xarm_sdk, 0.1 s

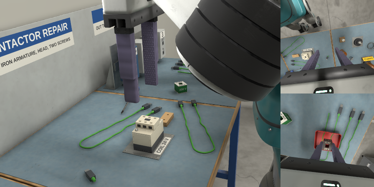R 285 -573 80, 0 0 -100, -7 -100 0, 37. L 358 261 278, 0 0 -100, 19 98 0, 70. Base. Camera 218 734 478, 27 -88 -40, -96 -26 -7
right.set_servo_cartesian([285.5, -572.7, 80.0, -179.8, 0.1, -3.8])
right.set_gripper_position(247)
left.set_servo_cartesian([358.4, 260.7, 278.3, -179.9, 0.2, 169.1])
left.set_gripper_position(466)
base.move(0.0, 0.0, 0.0)

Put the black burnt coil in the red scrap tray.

right.set_servo_cartesian([286.6, -571.2, 53.0, -179.8, 0.0, -3.7])
right.set_gripper_position(3)
left.set_servo_cartesian([358.3, 260.4, 278.4, -179.9, 0.2, 169.1])
left.set_gripper_position(465)
base.move(0.1, 0.0, 0.0)
